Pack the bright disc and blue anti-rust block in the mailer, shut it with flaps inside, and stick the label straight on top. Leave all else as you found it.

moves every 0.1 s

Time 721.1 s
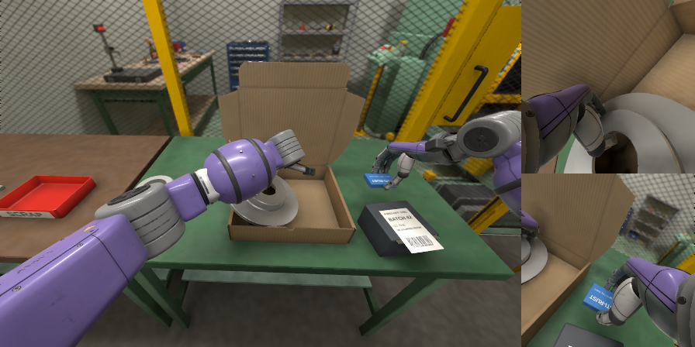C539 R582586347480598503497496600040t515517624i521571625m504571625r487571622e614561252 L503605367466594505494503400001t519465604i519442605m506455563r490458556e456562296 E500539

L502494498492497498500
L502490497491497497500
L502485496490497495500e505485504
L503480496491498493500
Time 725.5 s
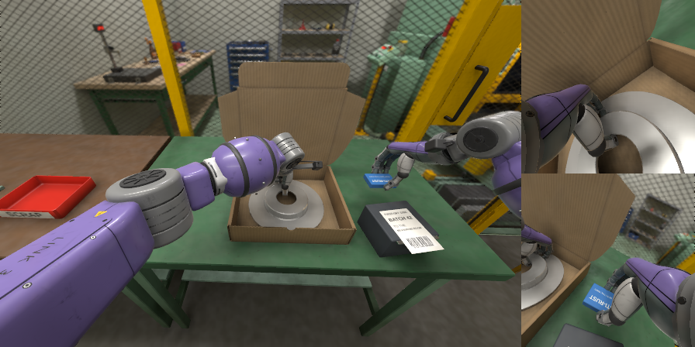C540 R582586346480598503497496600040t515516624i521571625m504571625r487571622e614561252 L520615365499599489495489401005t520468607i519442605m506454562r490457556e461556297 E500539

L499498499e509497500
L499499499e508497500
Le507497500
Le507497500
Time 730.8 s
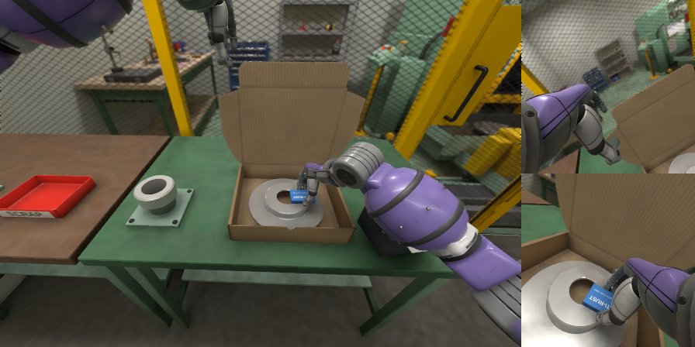C539 R533604350481598503497496600040t515516625i521571626m504571625r487571622e591578269 L486518366516595527490529405045t518492619i516409622m505453598r490462583e420515292 E500539

Lt498520504i505486502m499447528r498439541
Lt500510501i503494500m500461508r499449516
Lt499504500m500483500r500471499
Lr500487498
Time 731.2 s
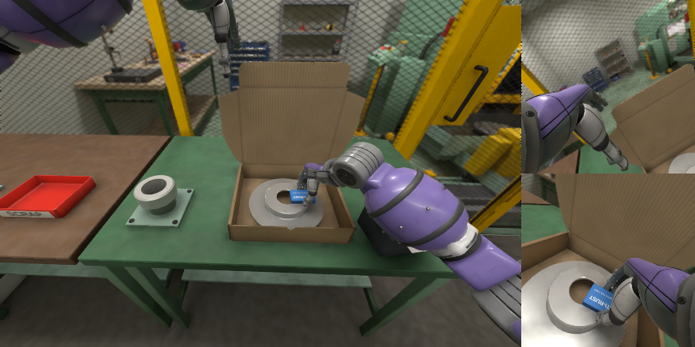C539 R533604350481598503497496600040t515516625i521571626m504571625r487571622e591578269 L486518366516595527490529405096t516512623i521394624m504397626r488400623e420515292 E500539

Lr500493499
Rt500511498i499493498m500497499 L500500501t499496501i500507502m500502500r500502500
Rt500504500i500498500m500499500r500499500 L502500503t500491501i500513501m500508500r500510500
Rt500499500i500501500m500501500r500501500 L504500506501500500500t500489501i500515501m500512500r500511500
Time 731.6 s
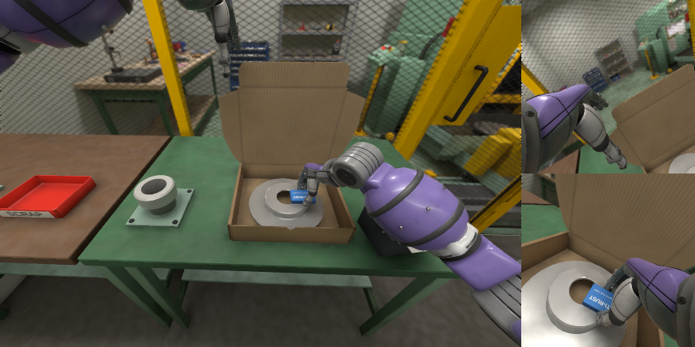C539 R533604350481598503497496600041t515515625i521571625m504571625r487571622e591578269 L486518366516595527490529405093t515507624i521401626m504397626r488398622e420515292 E500539

Rt500499500m500502500r500502500 L507500510t500488500i500511500m500511500r500510499
R500500500t500499500i500502500m500502500r500503500 L510501513502500500500t500489500i500511500m500512500r500511500
R500495500t500498500i500502500m500503500r500503500 L512501515t500488500i500511500m500512500r500511500
R500486501t500495500i500507500m500508500r500507500 L511501516502500500500t500488500i500510500m500512500r500512500
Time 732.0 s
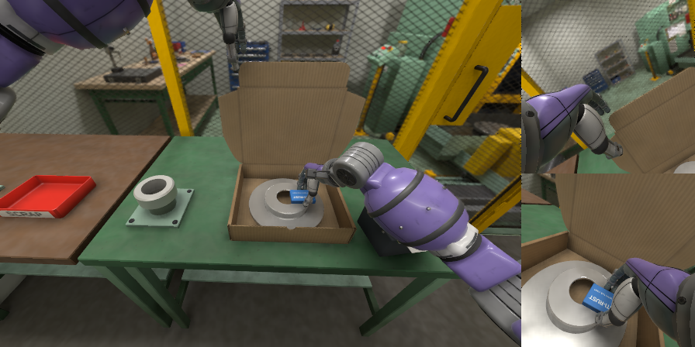C539 R533603350481598503497497600045t515513625i521574626m504573625r487573622e591578269 L490518371516594529490531405062t515493625i521417626m504413626r488413622e425515294 E500539

R499473503505499500500t500494500i500510500m500511500r500511500e503489505 L511500516502500500500t500491500i500505500m500507500r500510500
R498464506510498499500t500497500m500508500 L511500515502500500500t500497500i500503500m500505500r500505500
R497460510518497499500t500500499 L512500515502500500500t500498500m500504500r500503500
R496462513523496500500 L512503514502500500500t500493499i500506499m500503499
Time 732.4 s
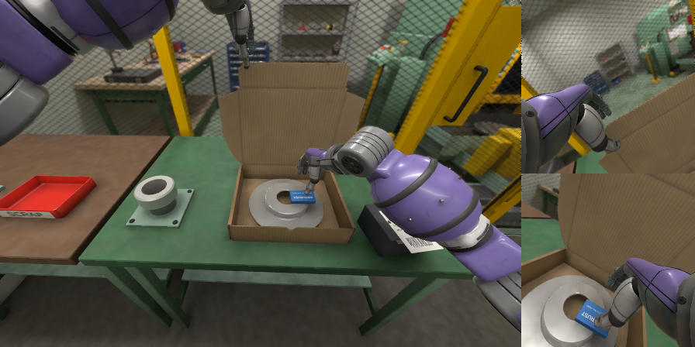C539 R532590353482597516494483598059t515509625i521583626m504583625r487584622e592575271 L495519377516594531490533406048t515485625i521423626m504422626r488422622e432515296 E500539

R496464515526495500500t500501500 L510506509t500499500i501500500m500502500
R496463516528494499500 L509510504
R495463516529494499500 L508514500t500502500i500497500
R495465516528495500500 L507517497
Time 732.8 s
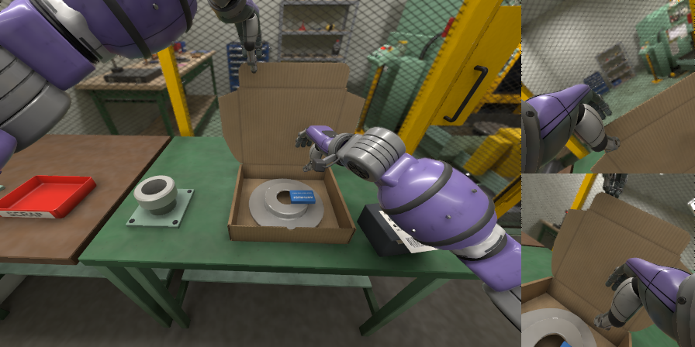C539 R530574361481585550487448584059t515510625i521583626m504583625r487584622e594576268 L499522380516593532490534406045t515483624i521423625m504423626r488423622e435516297 E500539

R497472517523496500500 L506517493501500500500
R498478519518497500500 L504515489
R499487517511498500500 L502512482502500500500e483505496
R499495513 L500509476503500500500
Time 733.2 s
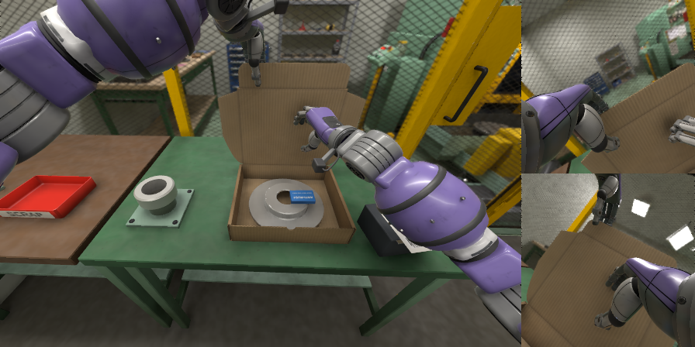C539 R529564368478569569483428567059t515510625i521583626m504583625r487584622e592578268 L500528375516593534490536407045t515483624i521423625m504424626r488423622e431520297 E500539

R500499507501500500500e499497503 L499509473504500500500
R500501503r500502500e501497501 L500513474503500500500
Rr500506500 L500519479503500500500i500505500m500504499
Rm500504501r500508500 L500526484503500500500i500507500
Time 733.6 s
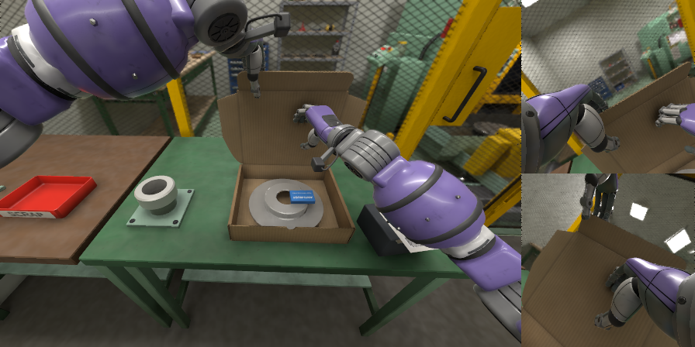C539 R529564370478568570483426565057t515510625i521583626m504580625r488578621e592577269 L500532366516590541491542410050t515483624i521418625m504418626r488419622e423523296 E500539

Rm500505501r500509501 L500531491502501500500i500508500m500507498r500505499
Rm500505501r499509501 L498532498501501500500i500508500m500508498
Rr499509501 L489524507498505499500i500507500m500509499
Rm500503500r499509500 L477513514494509498500m500510499r499503500
